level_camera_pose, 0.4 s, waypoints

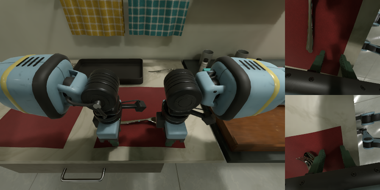R 84 386 193, 1 100 0, 0 0 -100, 40. L -88 387 194, 0 100 0, 1 0 -100, 40. Base. Head 0 45. Camera 1206, 0 71 71, 100 0 0
R521597298501600500500500400040 L478597298500600500501500400040 B500500500 E500500

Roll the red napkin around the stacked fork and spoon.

R521598298501600500500500400040 L478598299500600500501500400040
